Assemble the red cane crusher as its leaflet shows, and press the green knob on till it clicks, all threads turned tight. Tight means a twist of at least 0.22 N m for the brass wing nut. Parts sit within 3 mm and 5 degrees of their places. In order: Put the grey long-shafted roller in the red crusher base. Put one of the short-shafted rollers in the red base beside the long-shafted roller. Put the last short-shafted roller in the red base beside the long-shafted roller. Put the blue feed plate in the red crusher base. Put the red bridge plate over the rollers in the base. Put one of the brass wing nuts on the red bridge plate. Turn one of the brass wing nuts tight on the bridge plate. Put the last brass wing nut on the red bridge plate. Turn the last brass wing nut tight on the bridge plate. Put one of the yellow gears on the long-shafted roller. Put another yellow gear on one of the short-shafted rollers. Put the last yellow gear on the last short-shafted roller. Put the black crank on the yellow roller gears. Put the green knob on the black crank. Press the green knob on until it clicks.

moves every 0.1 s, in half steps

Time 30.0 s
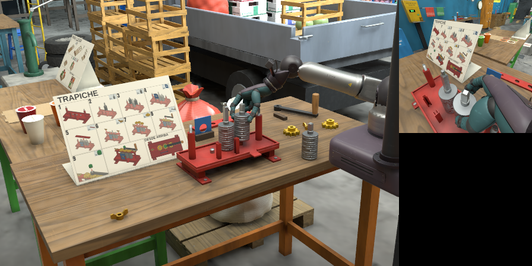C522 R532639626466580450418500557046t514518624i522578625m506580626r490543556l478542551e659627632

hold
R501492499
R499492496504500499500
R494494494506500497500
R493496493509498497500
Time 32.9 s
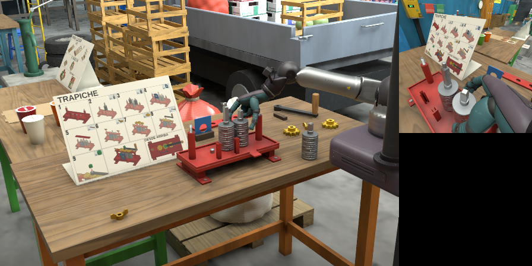C522 R531645625468583454418500557071t515504624i523589626m506590626r490541560l478541555e658627632

Rt500502500r500499506l501498505
Ri501499500m500498500r500499505
hold
Rr500500502l501500501
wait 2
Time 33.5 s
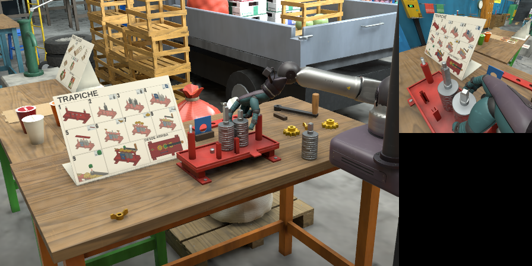C522 R531645625468583454418500557066t515506624i524587625m506587625r490540566l479539559e658627632

R501470499
R503440497501500499500t500497500i500503500m500503500
R509406494509500494500e490432521
R520390492514502489500e491410522
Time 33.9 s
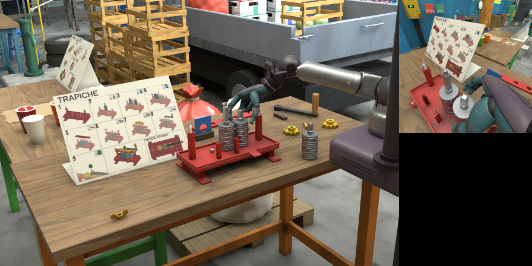C522 R531638625468583455418500557070t515504624i524590625m506590626r490540566l479539559e657622633

R547394488523504483500e514402514
R578412486529506481500
R608444482531506478500
R623472478530506476500
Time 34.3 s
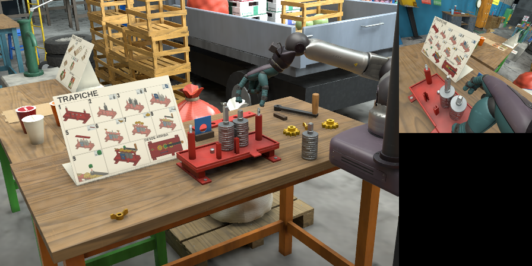C522 R542623624476592468419499559072t515503624i524590625m506590625r490540566l479539559e662606634

R632498478532508475500e591452462
R633516477532508475500
R632530478533508474500
R629540478532506472500
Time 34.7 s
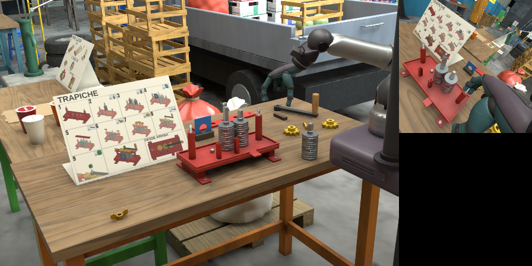C522 R561624622486598484422499562072t515503624i524590625m506590625r490540566l479539559e677599627

R625548479529506472500
R618552481527506474500e577490436
R595552483523506478500
R569548488519504482500
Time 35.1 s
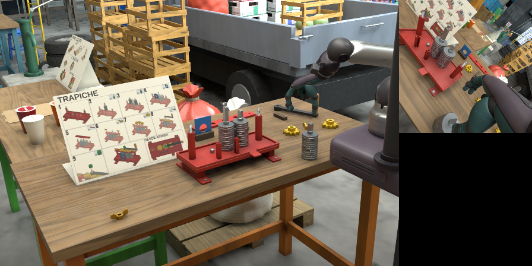C522 R581632619500600500424500565072t515503624i524590625m506590625r490540566l479539559e691597617

R540532492513502487500
R518518496
R506506497503500497500
hold
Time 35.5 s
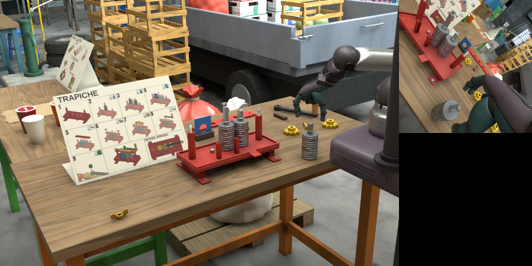C522 R588637618507599507425500566072t515503624i524590625m506590625r490540566l479539559e694596614

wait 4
R499500499
hold
hold
R499500499
hold
hold
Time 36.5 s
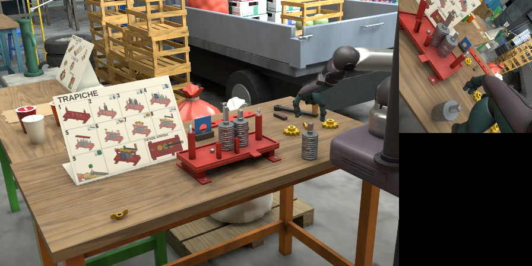C522 R588637619507599507425500566072t515503624i524590625m506590625r490540566l479539559e694596615

R500522500500498500500
R501544501501496501500
R504560501
R504562501e510548487
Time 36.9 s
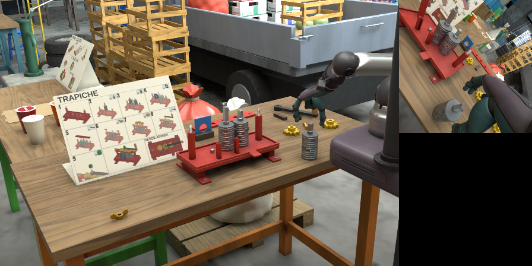C522 R588643619507599508424500565072t515503624i524590625m506590625r490540566l479539559e695599614

R504560501500498500500e507546490
R503560503e510544490
R504556504e506536489
R504550501e506532489
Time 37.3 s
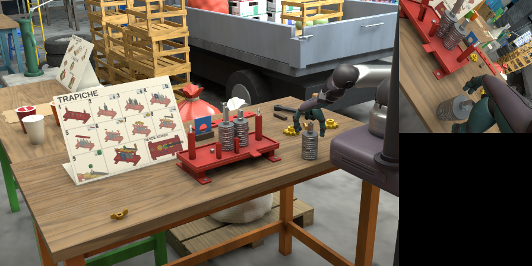C522 R589651620507599508423500564072t515503624i524590625m506590625r490540566l479539559e696606612

R503534500
R501518499
hold
Rt500507500i500495500m500495500
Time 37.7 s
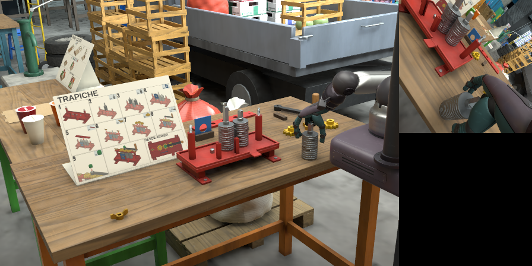C522 R589657620507599508423500564072t515503624i524590625m506590625r490540566l479539559e697609611

hold
Rt500506500i500495500m500495500
Rt500505500i500495500m500495500
Rt500505500i500495500m500495500
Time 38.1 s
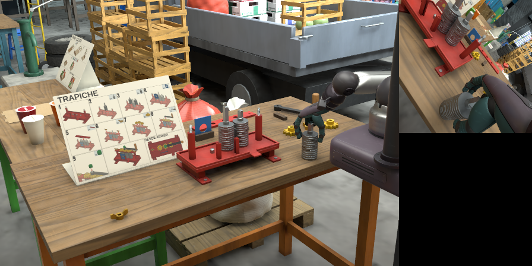C522 R589657620507599508423500564058t515511624i524584625m506584626r490540566l479539559e697609611

Rt500504500i500495500m500495500
Rt500504500i500495500m500495500
Rt500504500i500495500m500495500
Rt501500500i500499500m500499500
Rt501515498i499493499m500493498r500500499l500500499
Rt502531493i498486497m500485495r500500497l500500498
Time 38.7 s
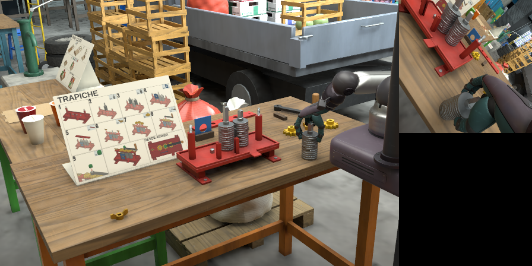C522 R589657620507599508423500564048t515515624i524578625m506579626r490540566l479539559e697609611

Rt504541487i498480495m500480493l500500497
Ri498480496r500500497
Rt504541487i498479496m499479494r500500497l501501498
Rr500500497l501501498
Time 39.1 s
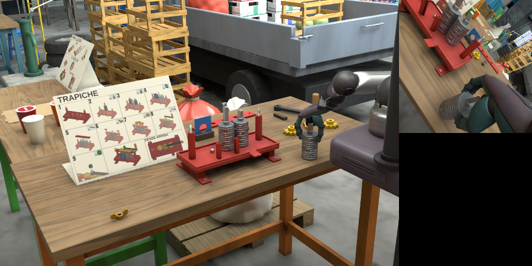C522 R589657620507599508423500564045t515517624i524577625m506578625r490540562l479539556e697609611

Rr500500497l501501498
hold
Rt504541486m500479493r500501497l500500498
hold
R501496499
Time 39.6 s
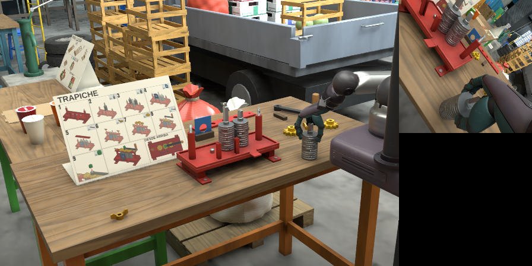C522 R589657620507599508423500564045t515517624i524577625m505578625r490541558l479540552e697609611

R501490499r499501499l500501499
R500484500
R499476499
R499462499i497478495r500501499l500501499
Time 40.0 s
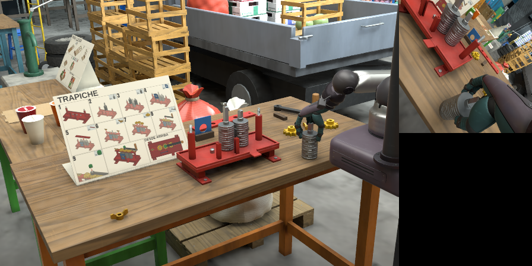C522 R589656620507599507423500564045t515517624i524577625m505578625r490542557l478541552e697608611

R499446496e496470507
R497426497e493460510
R496396496
R492372497501498499500e481422518
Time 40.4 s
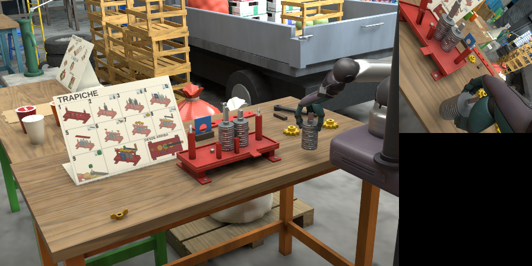C522 R589644620507599508424500564045t515517624i524577625m505577625r490542556l478542551e696603612

R485354495e473412524
R477348494e463412528
R469344494501498501500
R462344492
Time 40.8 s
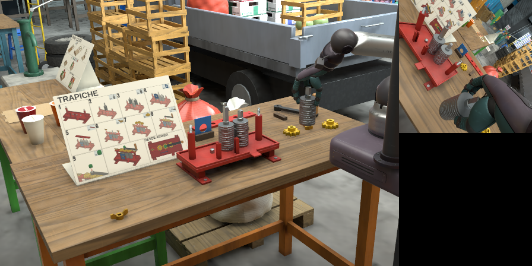C522 R585622620507599508423500564045t515517624i524577625m505577625r490542556l478542551e691589616

R455346491
R448350489500498500500
R441354488e425412526
R434358486499496501500e416416523
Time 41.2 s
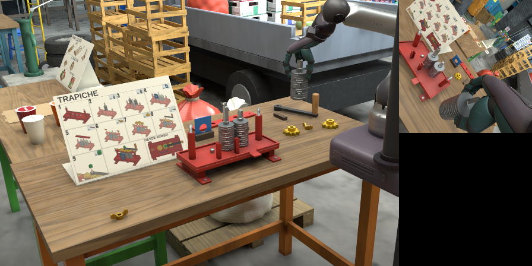C522 R577599619507599508422500563045t515516624i524577625m505577625r490542556l478542551e681573620

R425364486e409414515
R417370486
R407376484
R398386481t502541486i498479495r500501500
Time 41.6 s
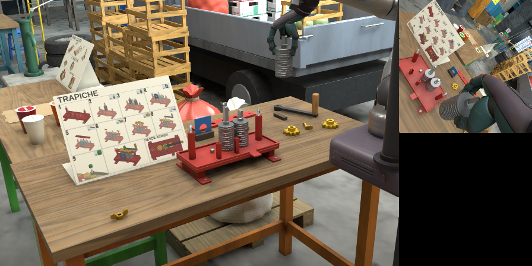C522 R563579617507599508421500562045t515516624i524577625m505577625r490542556l478542551e666559622

R389396483501498501500
R379414481
R370436481501498501500
R365464481501498501500
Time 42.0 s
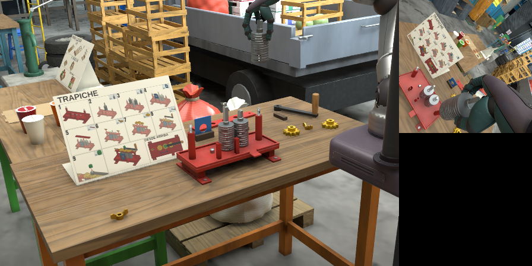C522 R543567614507599508421501561045t515517624i524577625m505577625r490543556l478542551e646547619

R363494479
R370528481
R383560482501498501500
R400588486
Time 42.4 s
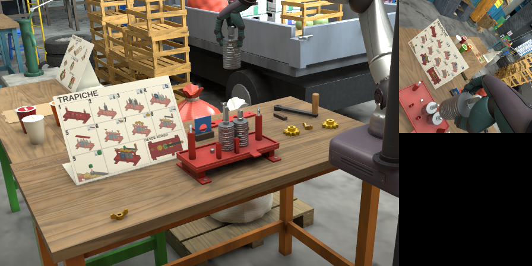C522 R524571612507599508420501560045t515517624i524577625m505577625r490543556l478542551e626543618

R417608489
R432620490500498503500
R445628492e446550527
R458634494
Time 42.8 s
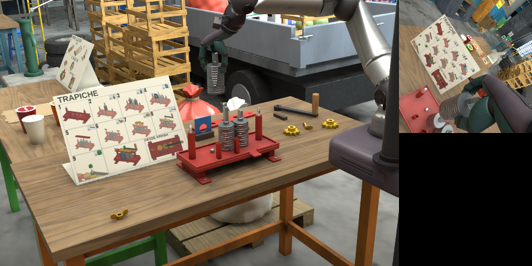C522 R510594610506599508420500559045t515517624i524577625m505577625r490543556l478542551e615549620

R468636495
R476638495500498500500
R485636495
R490630496e469560522
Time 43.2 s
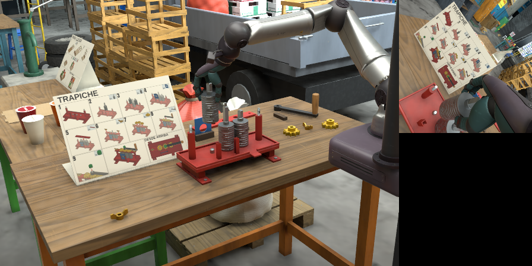C522 R505618609507599508419501559045t515517624i524577625m505577625r490543556l478542551e609557624

R494620497501498501500e473558521
R497602497
R500580497
R503552497
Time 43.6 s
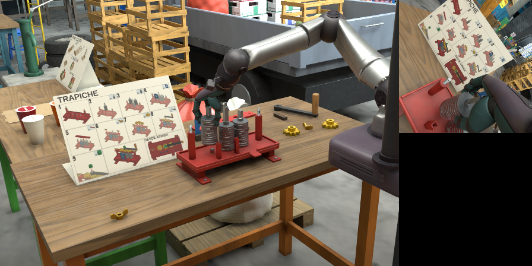C522 R504634609506599509419500558045t515517624i524577625m505577625r490543556l478542551e605566627

hold
hold
hold
R501490499
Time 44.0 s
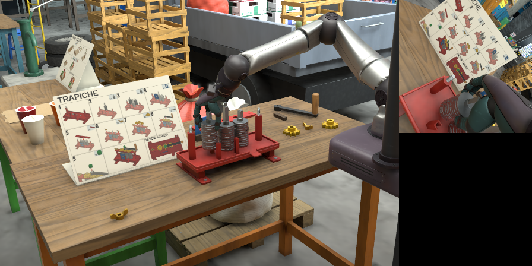C522 R504639609506599509419500558045t515517624i524577625m505577625r490543556l478542551e604568628

hold
R503490500
R507490502499498501500
R510492504
R511494506
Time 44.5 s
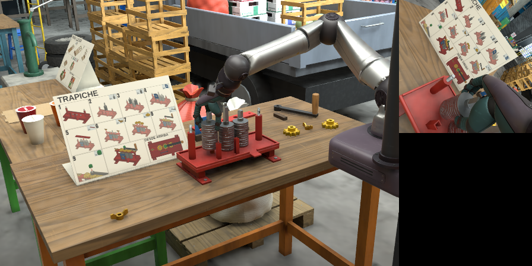C522 R504639610506599508418500558045t515517624i524577625m505577625r490543556l478542551e605568628

R510496507499498501500
R508498506t501541486m501480494
R506500503
R506502500
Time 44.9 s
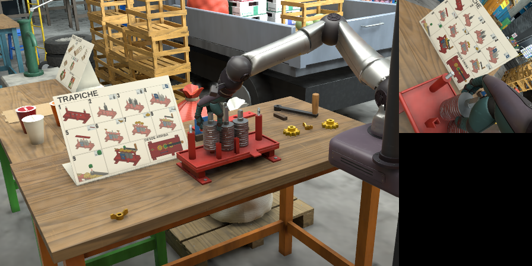C522 R505640611505600508418500557045t513517624i524577625m507578626r490543556l478542551e606569629

R504502499
R503502497
R501502499t506540486m499478493
R501502499
